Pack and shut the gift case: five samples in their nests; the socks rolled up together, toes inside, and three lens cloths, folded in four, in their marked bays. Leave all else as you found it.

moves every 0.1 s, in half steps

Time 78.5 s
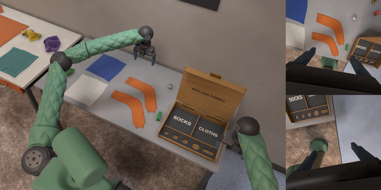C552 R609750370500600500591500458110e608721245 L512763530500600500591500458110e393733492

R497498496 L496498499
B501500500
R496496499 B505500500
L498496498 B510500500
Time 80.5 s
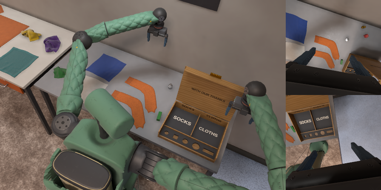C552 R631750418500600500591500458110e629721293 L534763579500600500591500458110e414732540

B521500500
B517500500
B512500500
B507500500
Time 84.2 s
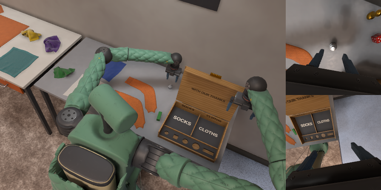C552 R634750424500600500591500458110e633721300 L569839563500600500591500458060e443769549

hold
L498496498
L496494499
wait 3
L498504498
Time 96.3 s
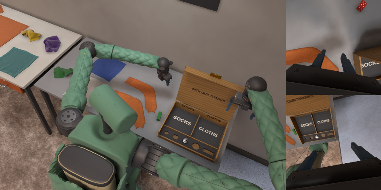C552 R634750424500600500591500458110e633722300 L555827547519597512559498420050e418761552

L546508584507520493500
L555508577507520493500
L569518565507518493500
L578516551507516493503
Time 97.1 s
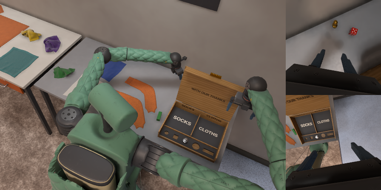C552 R634750424500600500591500458110e633720300 L585836569529595512540499409053e443770549

L594522481504506497500
L594524479503506495500
L588522480501506496503
L580518481501506496500
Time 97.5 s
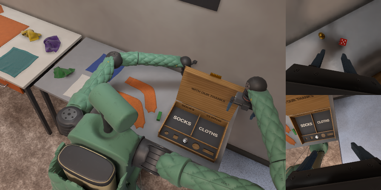C552 R634750424500600500591500458110e633720300 L605841566531594512536500407056e462774543

L560512486502504498500
L541508490502502498500
L517500494
L503498495
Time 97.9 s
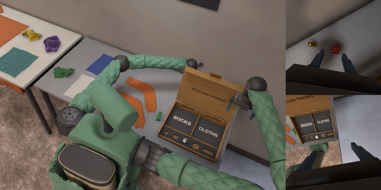C552 R634751424500600500591500458110e633720300 L614844564532594512534500406056e471777539

hold
hold
L502504498
L505514497500500500497
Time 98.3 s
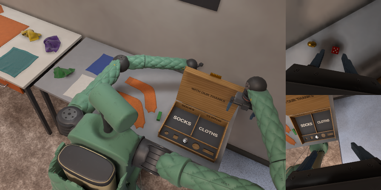C552 R634750424500600500591500458110e633720300 L615844563532594512534500406056e471777539

L507528494
L507536494
L509542494
L509540494500500500497
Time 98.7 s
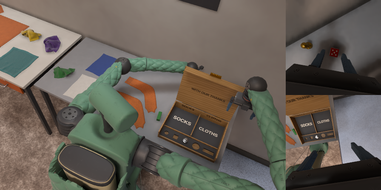C552 R634750424500600500591500458110e633720300 L617852562532594512534500406053e474781537

L507532494
L504518497
L502508498
L498500498
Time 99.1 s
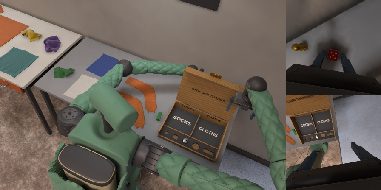C552 R634750424500600500591500458110e633720300 L619857562532594512534500406050e477784535

hold
hold
L498496498500500500494
hold
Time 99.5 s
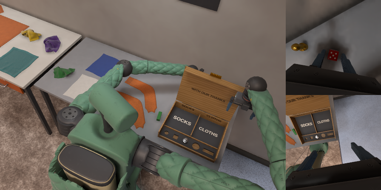C552 R634750424500600500591500458110e633720300 L618857562532594512534500406050e476784535

hold
L498496498500500500494
hold
L498496498500500498494
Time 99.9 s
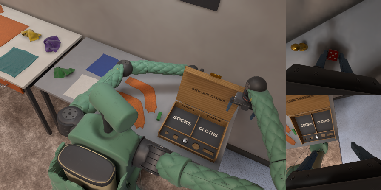C552 R634750424500600500591500458110e633720300 L619857562532594511534500406037e477784535

hold
L496496499502500500494
hold
L498496498500500500500
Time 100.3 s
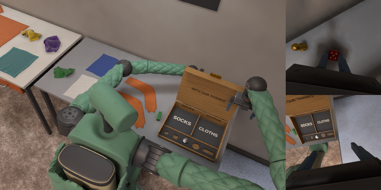C552 R634750424500600500591500458110e633720300 L618857562532594512534500406029e476784536

hold
L498496498500500500494
hold
hold
L494482501
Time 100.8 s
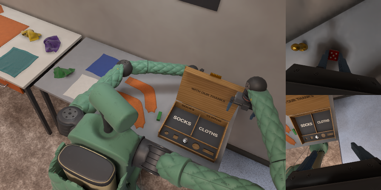C552 R634750424500600500591500458110e633720300 L618857562532594512534500406029e476784535

L488464502
L483438506
L473424508
L456420513
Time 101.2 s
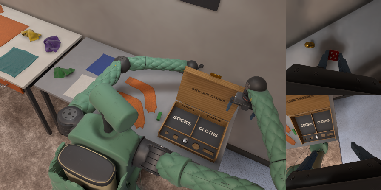C552 R634750424500600500591500458110e633720300 L614845563532594512534500406029e472778538

L437430519
L421444522500496500500
L413460522498492500500
L407468523500490500500
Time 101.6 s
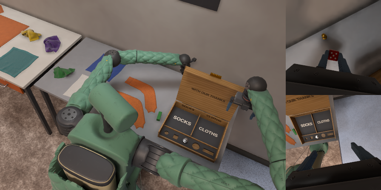C552 R634750424500600500591500458110e633720300 L601836567532594513537500407029e457771545

L404472522500492500500
L401478516500492500500
L401478506498490500500
L404480489498490500500
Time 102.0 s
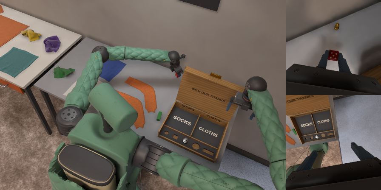C552 R634750424500600500591500458110e633720300 L579831571531594515544500410029e437768550

L410480472500490500500
L414484450500486500500
L424484436498480500500
L438488425498480500500
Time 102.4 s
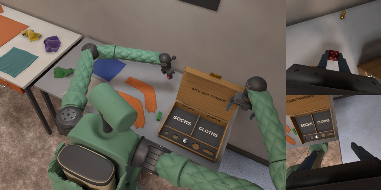C552 R634750424500600500591500458110e633721300 L562828560530594518554500416029e421765552

L446488417500480502500
L455492411500482502500
L461492408498484500500
L463494408498484500500
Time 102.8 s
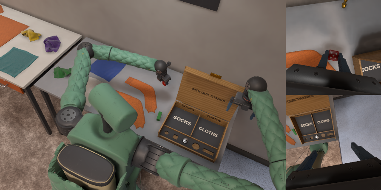C552 R634750424500600500591500458110e633721300 L553826542527594522564500423029e414763552

L463492408500484500500e504490499
L462492406500484500500
L463492408498484500500
L466492407498484500500
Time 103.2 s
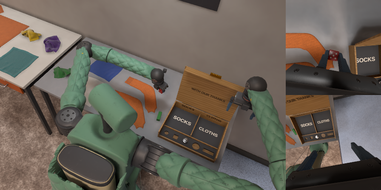C552 R634750424500600500591500458110e633721300 L546825525524594525572500430029e414761552

L471492408500484500500
L478494404500482500500
L484494401500482500500
L494496401500484500500
